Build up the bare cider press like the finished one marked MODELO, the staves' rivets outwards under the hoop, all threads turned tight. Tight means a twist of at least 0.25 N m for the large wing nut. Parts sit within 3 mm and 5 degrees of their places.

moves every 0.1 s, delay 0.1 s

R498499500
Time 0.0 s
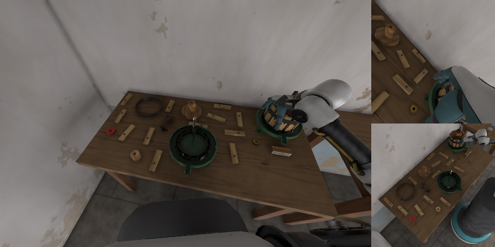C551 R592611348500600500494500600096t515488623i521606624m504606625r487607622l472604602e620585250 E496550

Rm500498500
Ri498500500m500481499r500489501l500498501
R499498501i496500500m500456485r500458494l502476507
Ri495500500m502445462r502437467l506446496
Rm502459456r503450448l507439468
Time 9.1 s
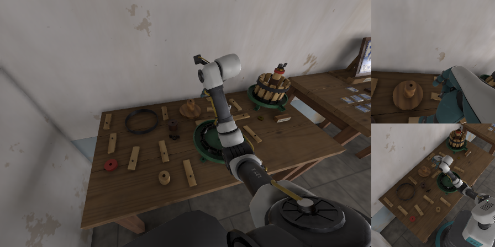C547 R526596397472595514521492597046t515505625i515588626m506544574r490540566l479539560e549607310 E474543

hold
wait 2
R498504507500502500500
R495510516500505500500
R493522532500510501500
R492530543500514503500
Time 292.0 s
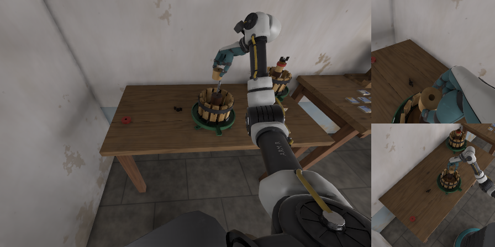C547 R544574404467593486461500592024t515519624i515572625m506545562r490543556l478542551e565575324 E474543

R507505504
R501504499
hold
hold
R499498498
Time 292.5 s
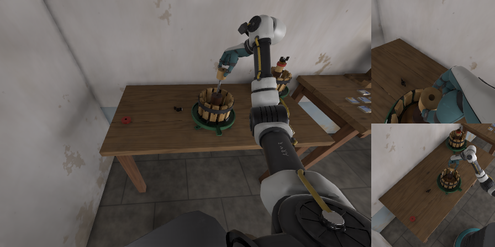C547 R547576406465593487467500594024t515519624i515572625m506545562r490543556l478542551e566576323 E474543

hold
hold
hold
R498498498
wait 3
R500500498500501501500
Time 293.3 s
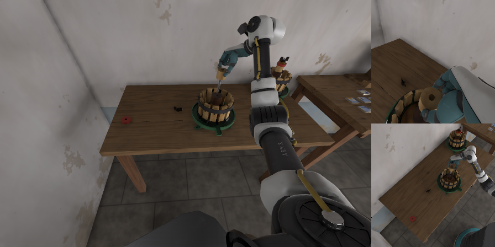C547 R547576406465593487467500594024t515519624i515572625m506545562r490543556l478542551e566576323 E474543

R500502498
R500505498500500501500
R500506499
R500507499
R500506498
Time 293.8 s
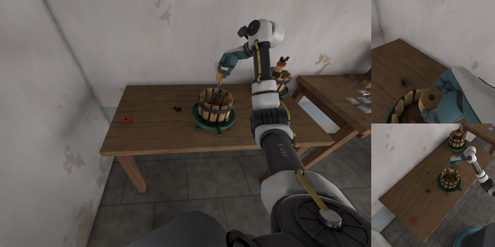C547 R547578406464592487467500594024t515519624i515572625m506545562r490543556l478542551e567577323 E474543

R499505498
R499503498
R499501498
hold
hold
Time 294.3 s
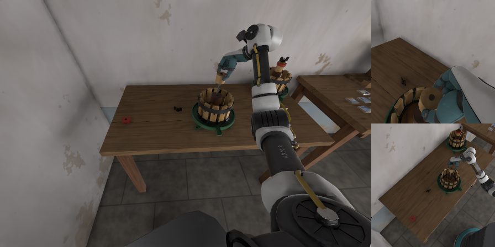C547 R547581406464592487467500594024t515519624i515572625m506545562r490543556l478542551e568579322 E474543

R499501498
R499504498
R500509498501500500500
R500513499
R500518498
R499519498
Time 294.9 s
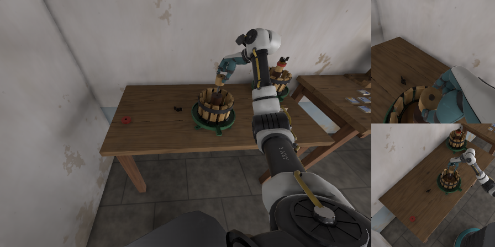C547 R547585406464593488467499594024t515519624i515572625m506545562r490543556l478542551e569581320 E474543

R499520498
R499519499
R500519499
R500518498
R500516498
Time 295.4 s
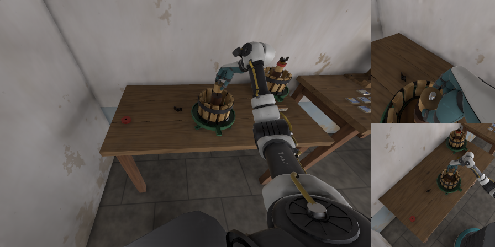C547 R547595406464592488467499594024t516519624i515571625m506545562r490543556l478542551e572587317 E474543

R499514499
R499507499
R499503498
R499500498
hold
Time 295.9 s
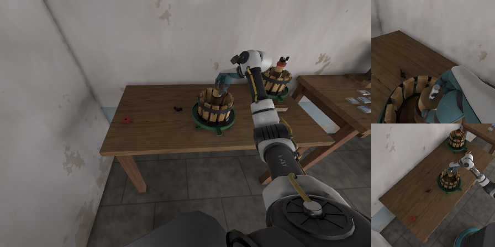C547 R547601406464592488467499594024t515519624i515571625m506545562r490543556l478542551e572589315 E474543

hold
Rt500506499i501494499
Rt500501500i500499500
Rt500498500i500502500
Rt500496500i500504500
Rt500490500i500511500m500499503r500499502l500499501
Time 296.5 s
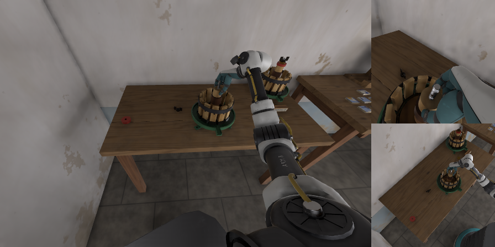C547 R547601406464592488467499594027t515517625i515573626m506545562r490543556l478542551e572589315 E474543

Rm500499506r500497503l501497503
Rt500496500r500499505l500499504
Rm500500506r500499503l500499503
R501495498m500500506r500500502l501499506
R503489499r500501504
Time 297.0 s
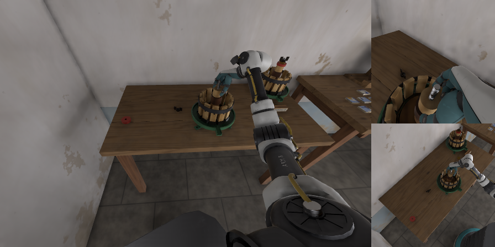C547 R547601406464592488467499594039t515510625i515584626m506544570r490541561l478540555e572589316 E474543

R506479500500501500500m500500503r500500504
R509470501500502500500r500500502
R508464500500505500500r500500502
R503461498500507500500r500499501
R493462495499507500500
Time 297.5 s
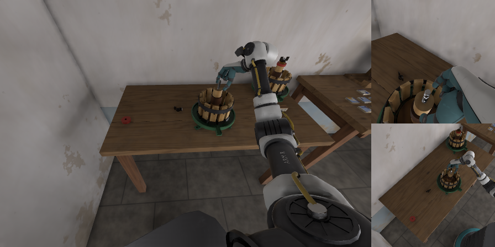C547 R550590407463592489471499596039t515510625i515584626m506544574r490541565l479539559e572583318 E474543

R481466493497505500500r500499501
R474473493496502500500
R475482494496500500500
R482489495497499500500
hold
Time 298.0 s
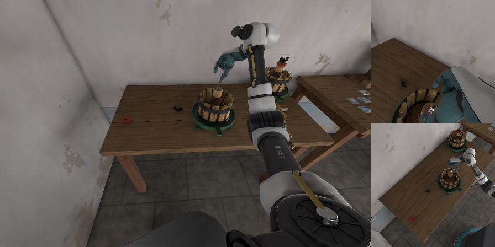C547 R542578405463592487476504597039t515510625i515584626m506544574r490540566l479539559e564580323 E474543

hold
hold
hold
B500500501
B502499509
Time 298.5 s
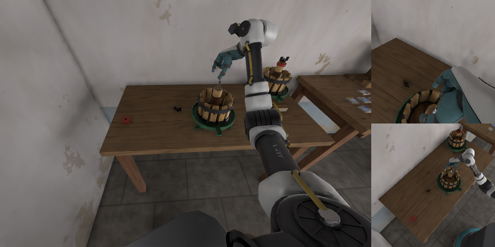C547 R541577405462592486475505597039t515510625i515584626m506544574r490540566l479539559e563579323 E474543

B505496523
B509493539
B512491554
B515490565
B517489571
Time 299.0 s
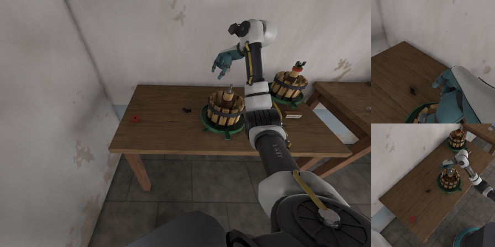C547 R541577405462592486475505597039t515510625i515584626m506544574r490540566l479539559e560579326 E474543

B517489573
B516489572
B514490564
R500497496 B512492553
B509494538
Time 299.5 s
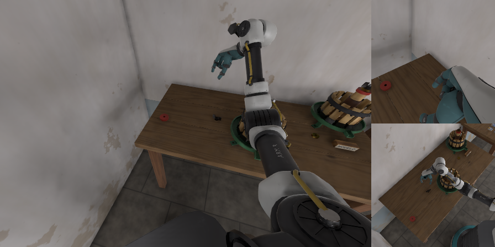C547 R540577404463592486475505597039t515510625i515584626m506544574r490540566l479539559e561579324 E474543

B505497522
hold
hold
hold
hold
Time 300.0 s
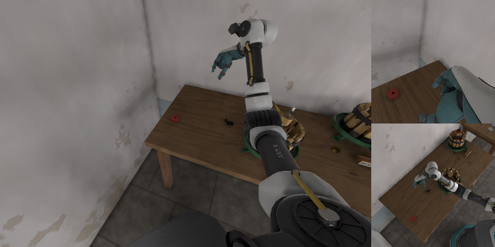C547 R541577404463592486475505597039t515510625i515584626m506544574r490540566l479539559e563580323 E474543

hold
hold
hold
hold
hold
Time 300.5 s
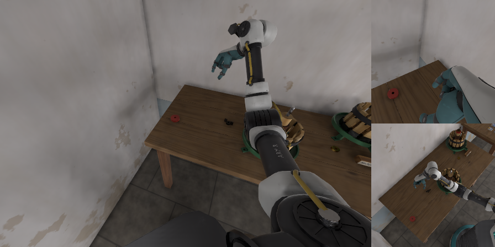C547 R540577404462592486475505597039t515510625i515584626m506544574r490540566l479539559e563579323 E474543

hold
hold
R494506500500500499500t500491500i500509500
R486515502
R474531505499500498500
R466542507499500497500
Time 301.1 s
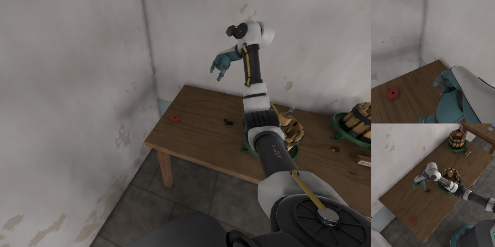C547 R537581405463592486475505597051t515502625i515592626m506544574r490540566l479539559e559582323 E474543

R459552507499500497500
R457554506500500497500
R455556504500501498500
R456556502501501498500
R456556501502502498500
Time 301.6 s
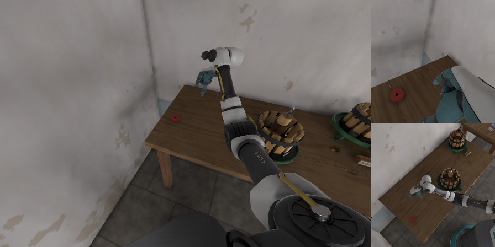C547 R521604409467593484476508597052t515501625i515592626m506544574r490540566l479539559e548592320 E474543

R456556499503503497500
R457554498505504495500
R459551496506504494500
R467538496506503494500
R477526497505502495500
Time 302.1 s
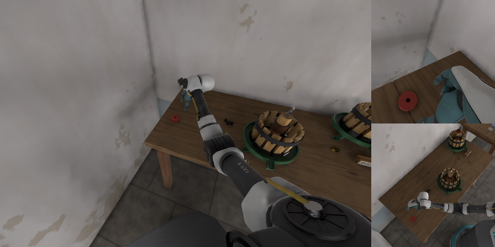C547 R499633409473596491481503598052t515501625i515593626m506544574r490540566l479539559e529605311 E474543

R489512498504501497500
hold
R500498499
hold
hold
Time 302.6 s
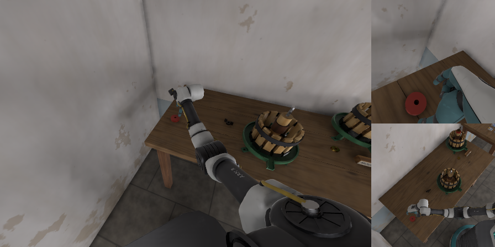C547 R495638409476597496482500598052t515501625i515593626m506544574r490540566l479539559e526606310 E474543

hold
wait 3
R496503499t500501500i500499500
R492511498t500506500i500494500m500500499r500500499l500501499
R488522496t500501500i500499500m500499500r500501500l500501500
R488529496500501500500t500506500i500495500m500500499r500500499
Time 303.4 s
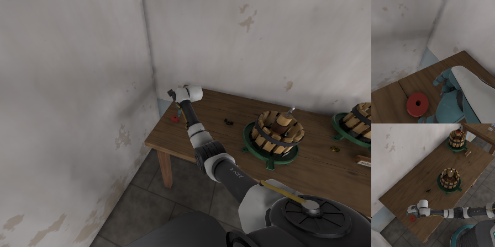C547 R493642409476597496482500598047t515504625i515589626m506544574r490540565l479539559e525606309 E474543

R491530496t500502500i500498500m500500501r500500501l500500501
R495526498t500506500i500494500m500500499r500500499l500500499
R498518498t500498500i500502500m500500501r500500501l500499500
R499510498
R500503498
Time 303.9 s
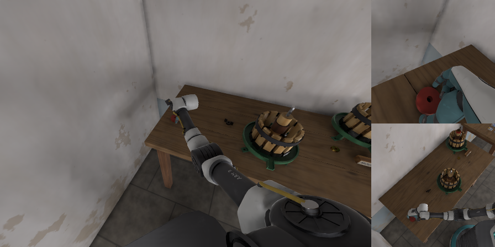C547 R490654408476597496483500599045t515506625i515588626m506544574r490540566l478539559e523607308 E474543

R500500499
hold
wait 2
Rt500504500i500497500
R499498498
Ri500496500
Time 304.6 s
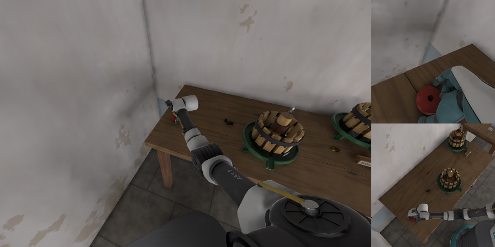C547 R491654409476597496483500599044t515506625i515587626m506544574r490540566l478539559e523607308 E474543

Rt500504500i500496500
Ri500496500
Rt500503500i500496500
Rt500503500i500496500
Rt499504500i500496500
Ri500495500
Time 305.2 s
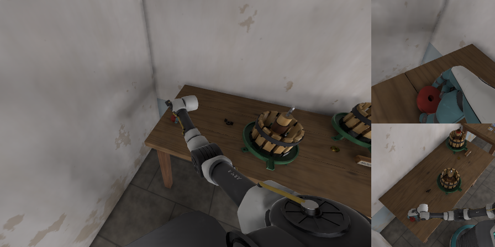C547 R490654408476597496483500599037t515511625i515581626m506544574r490540566l478539559e523607308 E474543

Rt500504500i500501500
Rt500500499i500499500
Rt501507499i501492499m500500499r500500499
Rt501513499i502484498m500500497r500500497l501501498
Rt501518498i502480496
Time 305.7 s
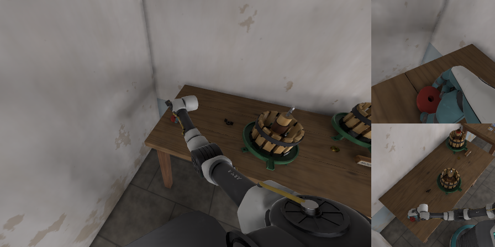C547 R490654408476597496483500599033t515513624i515578625m506544573r490540565l479539559e523607308 E474543

Rt501518498m500500497r500500497l501501497
Rt501520497i502480496m500500497r500500497
Rm500500497r500500497l500500498
Rm500500497r500500497l500500498
Rm500500497r500500497l500500498
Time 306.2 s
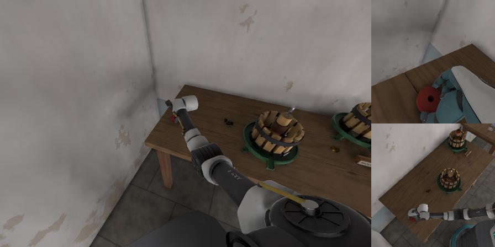C547 R490654408476597496483500599032t516513624i516577625m506544568r490540561l479540555e523607308 E474543

hold
R500494499m500500497r500501497l500501498
R500489499
R503479498500498500500
R506469497499495499500m500501498r499501499l500501498
R513456494498490499500
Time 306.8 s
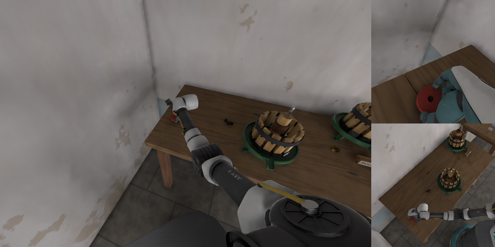C547 R491650408476597495482501598032t516513624i516577625m506544564r490541557l479541552e524607308 E474543

R519448492497485500500
R525441489498482500500r500502499
R527438487499481501500
R527437485501481501500
R528437484502482502500
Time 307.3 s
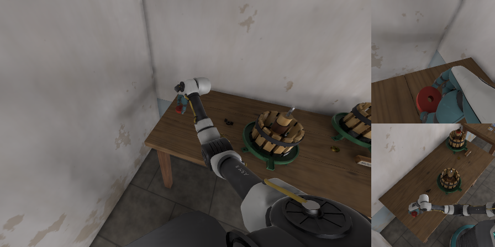C547 R501626404479597487458503591033t516513624i516577625m506545563r490543556l478542551e536603314 E474543

R528437482504484501500
R528438480505485501500
R526441478506486501500
R523446477506488500500
R517458480504491500500
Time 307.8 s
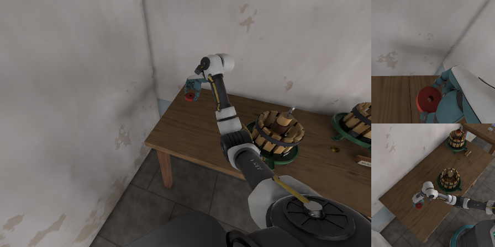C547 R514599395481598490437496578033t516513624i516577625m506545563r490543556l478542551e552597317 E474543

R511471485503494500500
R506484492
hold
hold
hold
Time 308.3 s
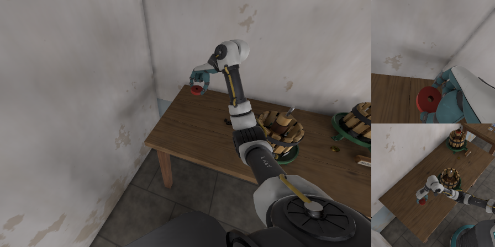C547 R518590391481598492432493573033t516513624i516577625m506545563r490543556l478542551e557595318 E474543

hold
B497496496
B492490489
B485482481
B480475475
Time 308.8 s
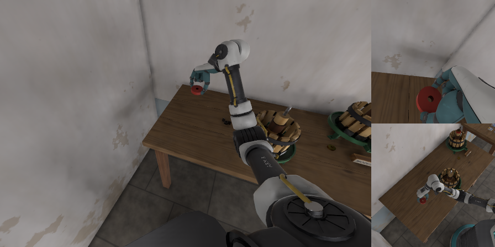C547 R519590390482598492432493573033t516513624i516577625m506545563r490543556l478542551e560594317 E474543

B476470470
R500498498 B473467466
B473467465
B473467466
B476470469
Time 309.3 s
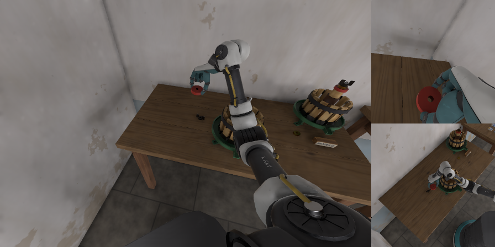C547 R518590391481598492432493573033t516513624i516577625m506545563r490543556l478542551e557595317 E474543

B479475473
B484481479
B490487487
Rt502520497i501481496
hold
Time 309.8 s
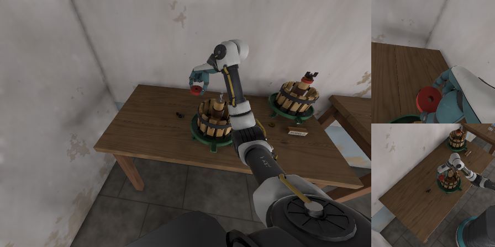C547 R517590391481598492432493573033t516513624i516577625m506545563r490543556l478542551e554595318 E474543

hold
hold
hold
hold
hold
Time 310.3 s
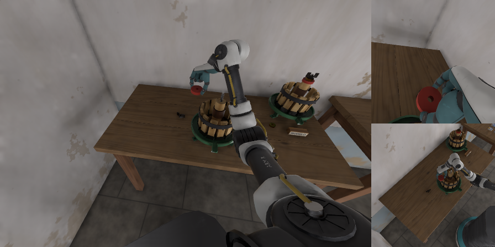C547 R518590391481598492432493573033t516513624i515577625m506545563r490543556l478542551e557595317 E474543

hold
hold
hold
hold
R501496498
R507492495499499499500
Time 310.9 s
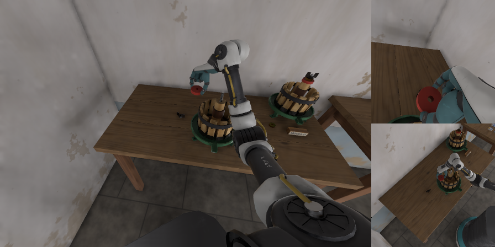C547 R518590391481598492432493573033t516513624i515577625m506545563r490543556l478542551e557595317 E474543

R515485491t500520497
R528475486498497498500
R538468483498495498500
R546469481497492498500
R548477482496491499500
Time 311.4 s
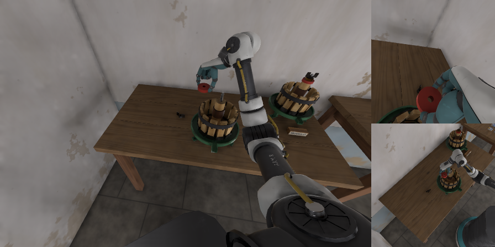C547 R529581386484598489428497570033t516513624i515577625m506545563r490543556l478542551e570587317 E474543

R543489484495492500500
R532499488496494501500
R518505492497497501500
R508505496498498501500
R502502498
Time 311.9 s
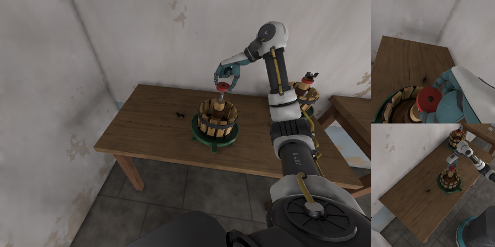C547 R545580380485597481422500562033t516513624i515577625m506545563r490543556l478542551e583581313 E474543

R499500498
Rt499520497
hold
hold
R499499499
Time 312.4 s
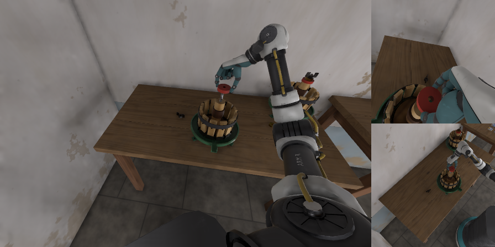C547 R545581380485597481421500562033t514513624i515577625m506545563r490543556l478542551e584581313 E474543

R499501500
R499504499500500499500
R499505499
R499506498
R499506499
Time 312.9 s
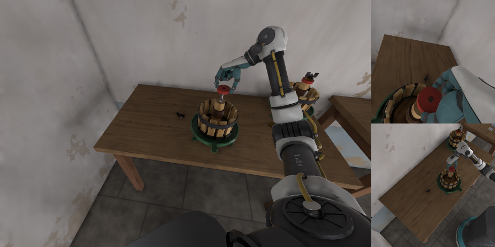C547 R545583380486597480421501562033t514513624i515577625m506545563r490543556l478542551e584582312 E474543

R500504498
R500502498
hold
R499499499
hold
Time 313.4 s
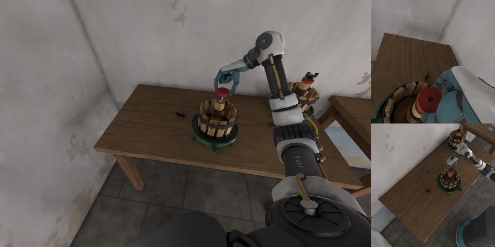C547 R545585380486597480421501562033t514513624i515577625m506545563r490543556l478542551e584583311 E474543

hold
hold
R500500499
R500503499
R500508498
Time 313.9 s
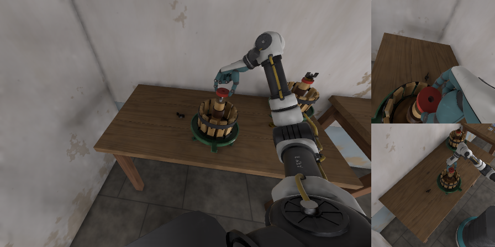C547 R545586380486597480421501562033t515513624i515577625m506545563r490543556l478542551e584583311 E474543

R500512498
R500514499500500501500
R499514499t502520497i502481497
R499512499
R500510498
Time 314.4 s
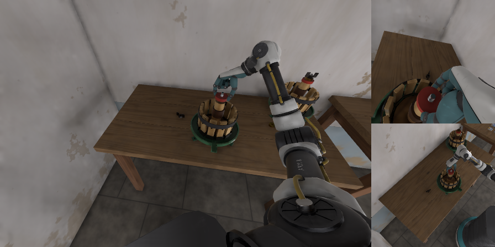C547 R545593380485597480421500562033t515513624i515577625m506545563r490543556l478542551e586585309 E474543

R500505498
R499502498
R499500499
hold
hold
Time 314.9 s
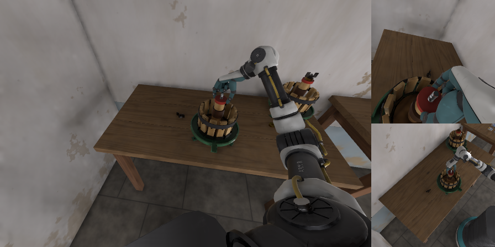C547 R545596380485597480421500562033t515513624i515577625m506545563r490543556l478542551e587586308 E474543

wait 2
Rt500515498i502486498
Rt500505500i501495500
Rt500499500i500501500
Rt500497500i500503500
R499499498t500495500i500505500
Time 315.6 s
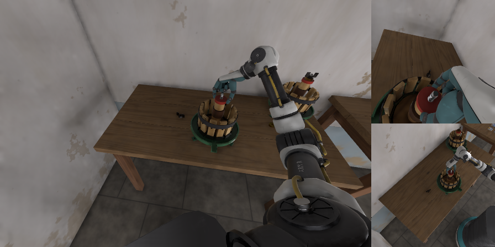C547 R545596380485597480421500562036t516511624i515579626m506545563r490543556l478542551e587586308 E474543

Rt500491500i500511500m500499505r500498504l500499503
Rt500494500i500509500m500498507r500499503
Rt500498500i500505500m500498508r500498507l501498506
R500497499m500500506r500499504l500499503
R501492500m500501504r500500504
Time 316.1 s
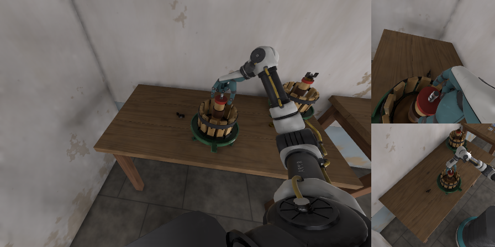C547 R545596380485597480421500562046t515505624i515589626m506543572r490541562l478539556e587586308 E474543

R502486502500501500500r500500502l500500502
R507479506500503500500r500500502
R513477511500506500500m500500501r500500502
R525483517499512501500r500500502l501500502
R535494521498518501500r500499501
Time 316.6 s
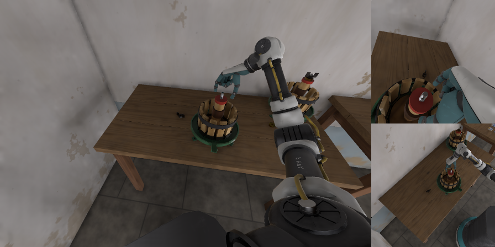C547 R550588385483597481426500568046t516505624i515589626m506544574r490541565l478539558e585583311 E474543

R546507523496525500500r500499501
R552517521494529499500
R556526517493532497500
R557530512492534495500
R556534507492534494500
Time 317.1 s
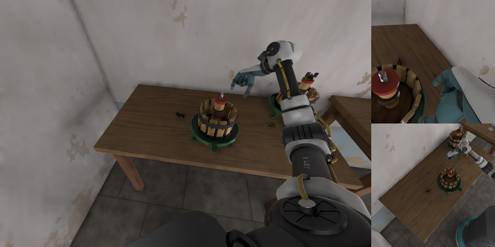C547 R574597394476595481464510593046t515505624i515589626m506544574r490540566l479539559e591580308 E474543

R555536502492534493500
R556537499494534492500
R556536497495533492500
R556535495497533492500
R555534494498532492500
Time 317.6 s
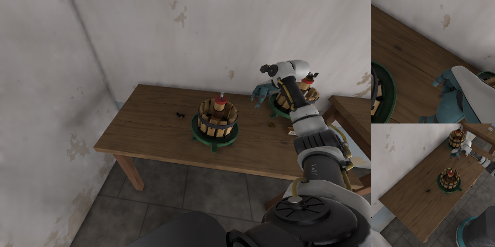C547 R600615395476596484519521596046t515505624i515589626m506544574r490540566l479539559e598581300 E474543

R556533494501532491500
R556532494503531492500
R557531493506529492500
R556530493508527493500
R552527493510524494500
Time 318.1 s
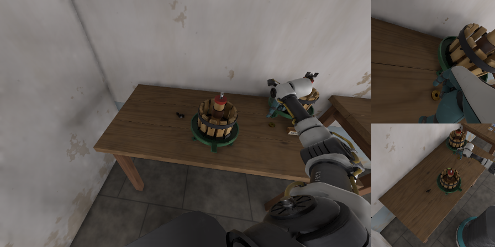C547 R625630393483598497561513578046t515505624i515589626m506544574r490540566l479539559e600584296 E474543

R545524495510521496500
R533518495508515497500
R519511497505509499500
R508504497503504499500
R502500498
